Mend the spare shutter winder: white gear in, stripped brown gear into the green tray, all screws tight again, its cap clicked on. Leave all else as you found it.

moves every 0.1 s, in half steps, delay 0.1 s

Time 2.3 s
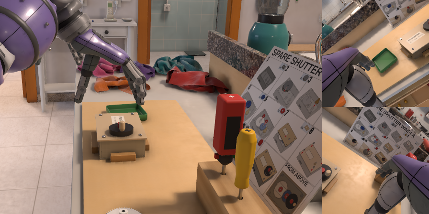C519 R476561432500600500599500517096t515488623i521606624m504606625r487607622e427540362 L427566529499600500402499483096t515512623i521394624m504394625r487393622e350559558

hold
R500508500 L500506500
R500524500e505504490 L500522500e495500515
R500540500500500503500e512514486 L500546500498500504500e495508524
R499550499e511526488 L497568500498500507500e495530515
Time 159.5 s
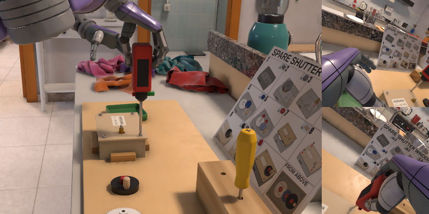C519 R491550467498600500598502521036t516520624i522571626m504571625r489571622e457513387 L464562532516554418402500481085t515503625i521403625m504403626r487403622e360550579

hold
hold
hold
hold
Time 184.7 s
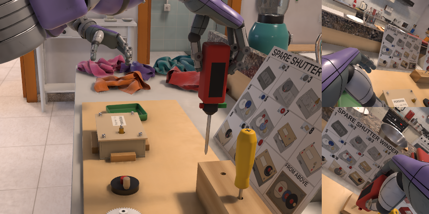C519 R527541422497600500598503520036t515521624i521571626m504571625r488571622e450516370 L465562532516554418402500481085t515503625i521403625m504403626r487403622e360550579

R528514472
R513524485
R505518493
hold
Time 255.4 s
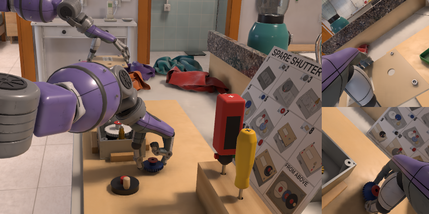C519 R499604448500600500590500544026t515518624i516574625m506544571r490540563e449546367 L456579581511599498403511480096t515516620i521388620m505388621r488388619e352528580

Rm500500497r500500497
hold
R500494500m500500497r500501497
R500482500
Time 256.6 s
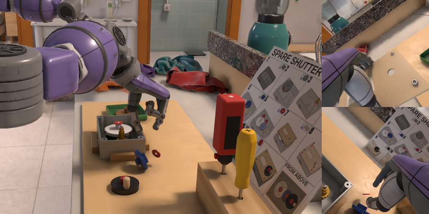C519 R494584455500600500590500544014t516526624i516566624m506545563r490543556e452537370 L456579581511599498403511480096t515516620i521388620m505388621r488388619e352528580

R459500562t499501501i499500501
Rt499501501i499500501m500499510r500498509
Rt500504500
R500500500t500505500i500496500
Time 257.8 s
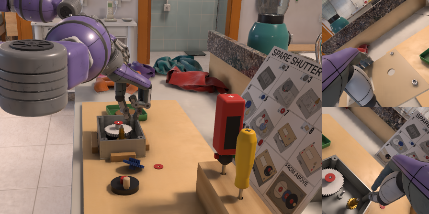C519 R485583467500600500590500544000t515538624i516557625m506544574r490540566e457537380 L456579581511599498403511480096t515516620i521388620m505388621r488388619e352528580

R500500497501502499500t500496500i500502500
R499502487507514499500t500489500i499509500
R498502477513526499500t500483500i499515500
R497502473517532498500t500481500i499518500
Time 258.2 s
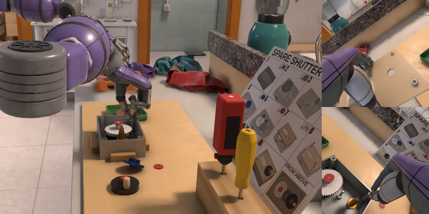C519 R485583466500600502592499540000t515537625i516557625m506544574r490540566e456538379 L456579581511599498403511480096t515516620i521388620m505388621r488388619e352528580

R499502472519532497500t500481500i500519500
R499504472517532498500t500484500i500517500
R497504473517532498500
R496506471517532498500
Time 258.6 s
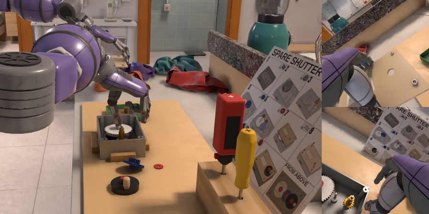C519 R485584461504599514598494517032t515515625i515579626m506544574r490540566e453541373 L456579581511599498403511480096t515516620i521388620m505388621r488388619e352528580

R496504471517532498500
R497504470517534498500
R497504473517534498500
R497506473517534498500
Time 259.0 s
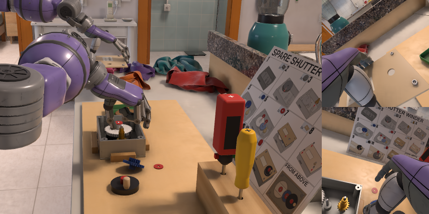C519 R485585455510596525599492493040t515510625i515584626m506544574r490540566e450545369 L456579581511599498403511480096t515516620i521388620m505388621r488388619e352528580

R496504474517532498500
R497504473517532498500
R497504473517532498500
R497506473517532498500
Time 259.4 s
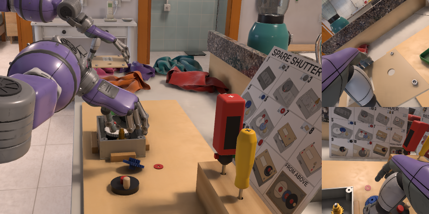C519 R484585450519592535594493468040t515510625i515584626m506544574r490540566e448548366 L456579581511599498403511480096t515516620i521388620m505388621r488388619e352528580

R496508474517532498500
R494514473517534498500
R496522474514530498500
R497536484510520499500
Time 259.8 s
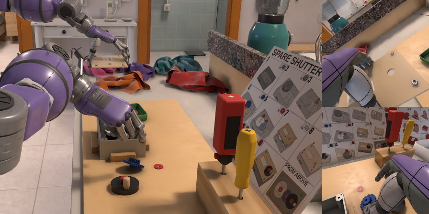C519 R484587444529587541584498445040t515510625i515584626m506544574r490540566e445552364 L456579581511599498403511480096t515516620i521388620m505388621r488388619e352528580

R499546493
R500534500
R500512500
hold
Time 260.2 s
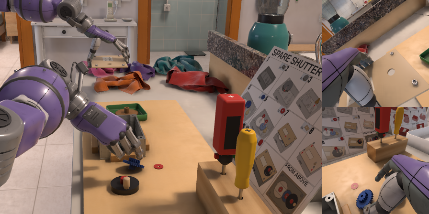C519 R484594442533585542578500438040t515510625i515584626m506544574r490540566e443556363 L456579581511599498403511480096t515516620i521388620m505388621r488388619e352528580

hold
R507516507500498500500e504500504
R515530513500496500500
R516536515500494500500
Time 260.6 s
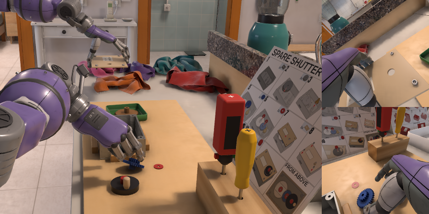C519 R485597443533585542579500439040t515510625i515584626m506544574r490540566e444556364 L456579581511599498403511480096t515516620i521388620m505388621r488388619e352528580

R512534513500494500500
R508528512
R508520512
R505512506
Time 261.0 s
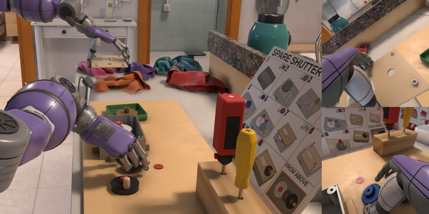C519 R487604446531585543581500441040t515510625i515584626m506544574r490540566e444559366 L456579581511599498403511480096t515516620i521388620m505388621r488388619e352528580

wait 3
Rt500503500i500498500
Rt500505500i500496500
hold
Rt500504500i500496500
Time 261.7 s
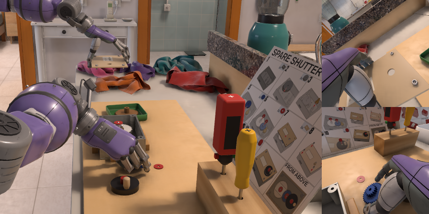C519 R488604446531585543581500441037t515512625i515583626m506544574r490540566e444560366 L456579581511599498403511480096t515516620i521388620m505388621r488388619e352528580

Rt500503500i500495500
Rt500503500
Rt500504500i500495500
Rt500504500i500495500
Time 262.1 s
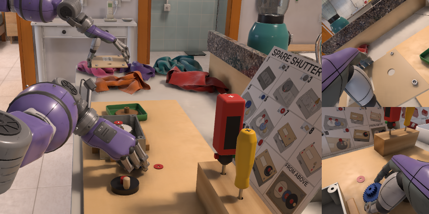C519 R488604446531585543581500441030t515516625i515577626m506544574r490540566e444560366 L456579581511599498403511480096t515516620i521388620m505388621r488388619e352528580

Rt500500499i500499500
Rt500505499i500495499m500500499r500500499
Rt501509498i501491498m500500497r500500497
Rt501513498i501488498
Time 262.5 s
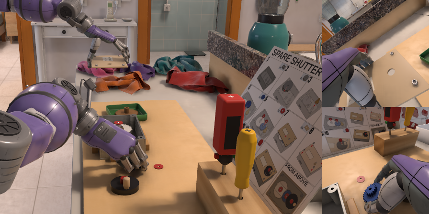C519 R488604446531585543581500441029t515516624i515576626m506544574r490540566e444560366 L456579581511599498403511480096t515516620i521388620m505388621r488388619e352528580

Rm500500497r500500497
Rm500500497r500500497
Ri501489498m500500497
Rm500500497r500500497
hold
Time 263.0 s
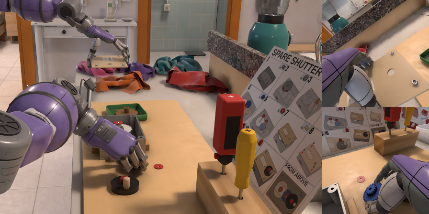C519 R488604446531585543581500441027t515518624i515574625m506544569r490540561e444560366 L456579581511599498403511480096t515516620i521388620m505388621r488388619e352528580

R500496500m500500497r500501497
R500484500
R500468500
R500448497496498501500m500500497r500501498
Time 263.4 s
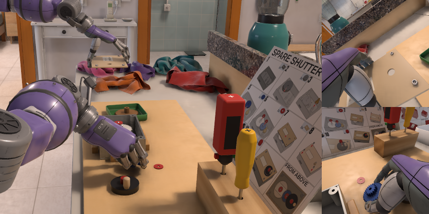C519 R488602446531585543581500441027t515518624i515574625m506544566r490541558e444559366 L456579581511599498403511480096t515516620i521388620m505388621r488388619e352528580

R503436492491496502500
R509446481483494505500
R513468472473490509500m500501499r500501499
R516484467466488510500
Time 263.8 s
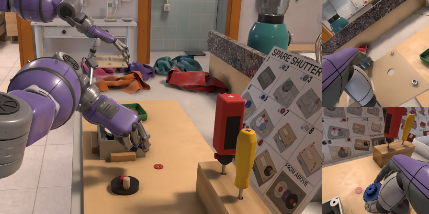C519 R489591443528589536583497444027t515518624i515574625m506544563r490542556e446553366 L456579581511599498403511480096t515516620i521388620m505388621r488388619e352528580

R514492465466488510500
R516496464466488510500 Lm500503501r501507502
R514498465468488510500
R514498465466488510500
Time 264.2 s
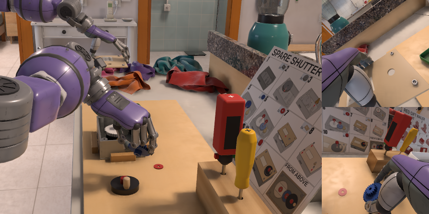C519 R492590435519597514588490454027t515518624i515574625m506545563r490543556e448547365 L456579581511599498403511480096t515516620i521388620m505388621r488388619e352528580

R514496465466486510500
R514498465466486510500
R514498465467488508500
R513498467467488508500
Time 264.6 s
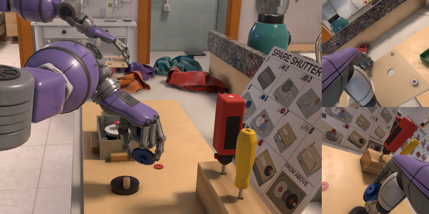C519 R495589427512599491593486466027t515518624i515574625m506545563r490543556e449543366 L456579581511599498403511480096t515516620i521388620m505388621r488388619e352528580

R513498467467488508500
R513500467466488510500
R514500465466488510500e508472509
R513500467466488510500e509462510
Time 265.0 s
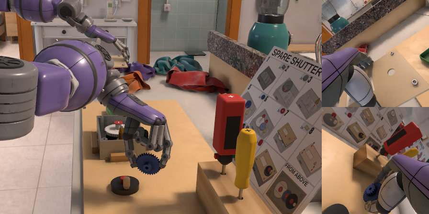C519 R497589419507594468596485478027t515518624i515574625m506545563r490543556e450540367 L456579581511599498403511480096t515516620i521388620m505388621r488388619e352528580

R513498467467488508500e505472506
R513500467467488508500e504476504
R513502467467488508500e507468510
R513502467466488510500e507466510
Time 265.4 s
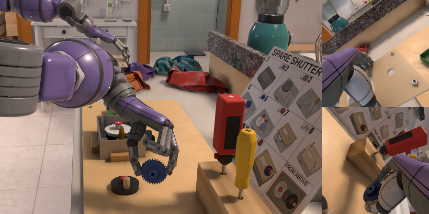C519 R500589411506584446599487490027t515518624i515574625m506545563r490543556e451534368 L456579581511599498403511480096t515516620i521388620m505388621r488388619e352528580

R513500464466488510500e506470513
R513500464466488510500e504480507
R512504465468488510500e503490506
R512512465468488510500
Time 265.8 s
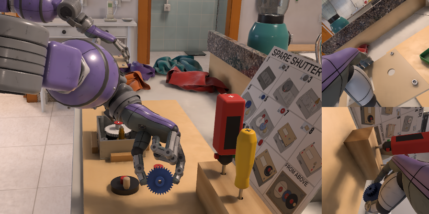C519 R503588402506568427600493502027t515518624i515574625m506545563r490543556e452528371 L456579581511599498403511480096t515516620i521388620m505388621r488388619e352529580

R512522465470488508500
R508536476478490506500
R503544489489494502500
R500548497
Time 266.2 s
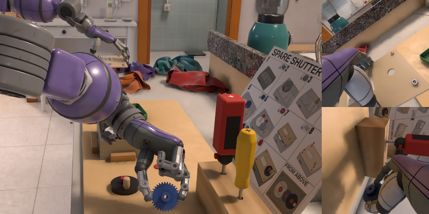C519 R505594396509554416599500510027t515518624i515574625m506545563r490543556e453529372 L456579581511599498403511480096t515516620i521388620m505388621r488388619e352528580

R500542500t499512498
R500526500500500500500
hold
hold
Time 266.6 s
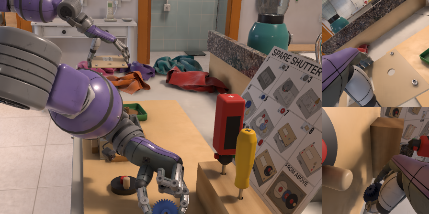C519 R505601396509553416599500511027t514518624i515574625m506545563r490543556e454533374 L456579581511599498403511480096t515516620i521388620m505388621r488388619e352528580

hold
R500506500t502510499i501490499
R500510500t502509499i501492499
R500512500t502508499
R500512500t500507499i500493499r500500501
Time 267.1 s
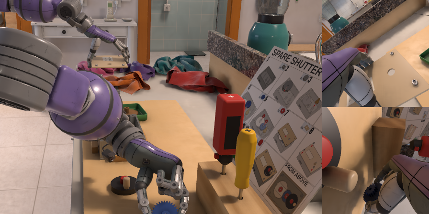C519 R505602396509553416599500511027t515518624i515575625m506545563r490543556e454534374 L456579581511599498403511480096t515516620i521388620m505388621r488388619e352528580

R500510503m500500501
R498508504
R500506506t500506499i501494499m500500502r500499501
R500506506
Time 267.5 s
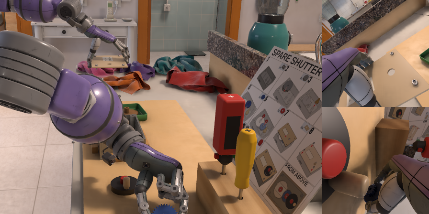C519 R505604396509553416599500511028t514517624i515575625m506545563r490543556e455535375 L456579581511599498403511480096t515516620i521388620m505388621r488388619e352528580

R498506507r500499501
R498504510r500500501
R499504511t501507500m500499501
R500504508r500500501
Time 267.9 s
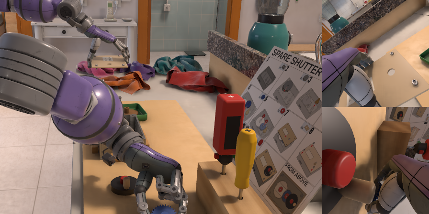C519 R505605398509553416599500511028t514517624i515574625m506545565r490542557e455536377 L456579581511599498403511480096t515516620i521388620m505388621r488388619e352528580

R500502506t502506500
hold
hold
hold
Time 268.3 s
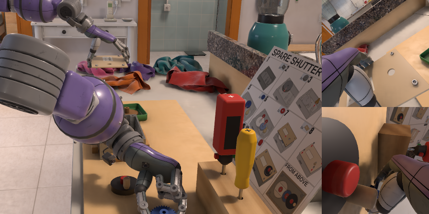C519 R505605399509553416599500511027t514517625i515574625m506544566r490542558e456536378 L456579581511599498403511480096t515516620i521388620m505388621r488388619e352528580

Rt500503500i500497500
Rt499500500i500500501
Rt500499500i500501500
Rt500498500i500502500
